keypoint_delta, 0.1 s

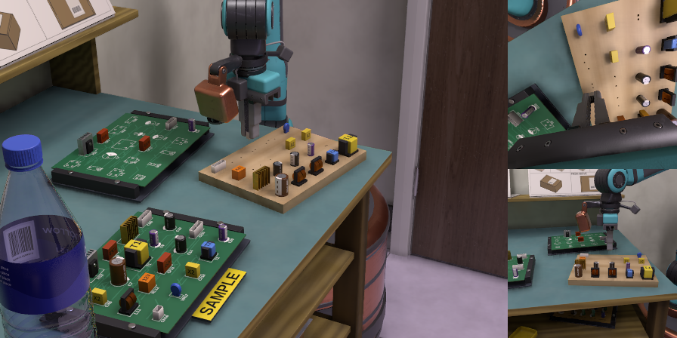R -18 676 1445, 0 100 0, 78 0 -62, 8. Camera 1582, -1 46 89, 100 2 0

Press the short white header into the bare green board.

R461487477507500494495500507
